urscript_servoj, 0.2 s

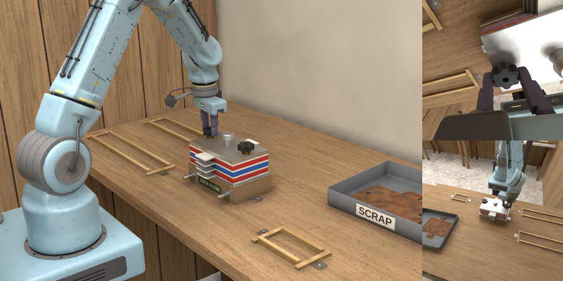R joints -11 31 10 108 -21 49 18, 521 152 136, 1 0 -100, -8 -100 0, 35. Torso joints 523. Base. Camera -273 -1059 634, 52 78 -35, 82 -57 -5
servoj([-0.1874, 0.5401, 0.1805, 1.8779, -0.3691, 0.8521, 0.3083])
rq_move(131)
set_torso([0.523])
set_base([0.000, 0.000, 0.0000])

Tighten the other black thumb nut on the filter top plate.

servoj([-0.2726, 0.5425, 0.0490, 1.8618, -0.2624, 0.8492, 0.6911])
rq_move(255)
set_base([0.000, 0.000, 0.0001])
